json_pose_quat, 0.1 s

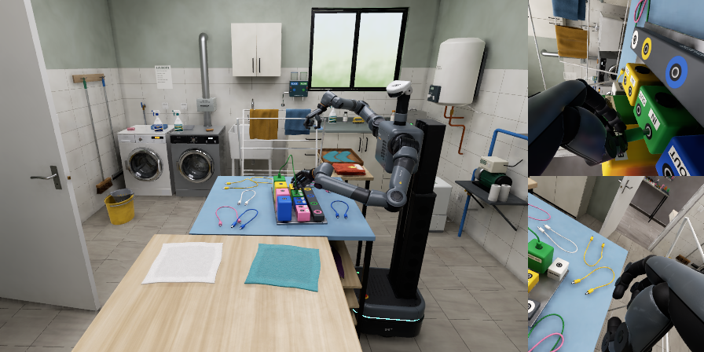R 514 -205 349, -4 14 -99, 100 2 -3, 13, tips 17 26 107, 26 67 109, 6 44 75, -13 40 66. L 603 185 109, 71 -3 -70, -9 99 -14, 1, tips 16 -36 123, 24 -58 125, 6 -50 124, -14 -63 121. Base. Camera 614 1757 736, 10 -94 -34, -99 -11 0
{"right": {"position": [0.514, -0.205, 0.349], "rotation": [0.063, -0.699, -0.711, -0.039], "gripper": 0.013, "thumb": [0.017, 0.026, 0.107], "index": [0.026, 0.067, 0.109], "middle": [0.006, 0.044, 0.075], "ring": [-0.013, 0.040, 0.066]}, "left": {"position": [0.603, 0.185, 0.109], "rotation": [0.384, -0.071, 0.919, -0.048], "gripper": 0.001, "thumb": [0.016, -0.036, 0.123], "index": [0.024, -0.058, 0.125], "middle": [0.006, -0.050, 0.124], "ring": [-0.014, -0.063, 0.121]}, "base": [0.000, 0.000, 0.000]}

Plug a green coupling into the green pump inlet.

{"right": {"index": [0.025, 0.067, 0.109], "middle": [0.006, 0.044, 0.074]}, "left": {"position": [0.599, 0.182, 0.105], "rotation": [0.383, -0.070, 0.920, -0.047], "gripper": 0.000, "thumb": [0.017, -0.044, 0.121], "index": [0.024, -0.052, 0.123], "middle": [0.006, -0.048, 0.123], "ring": [-0.014, -0.064, 0.121]}}
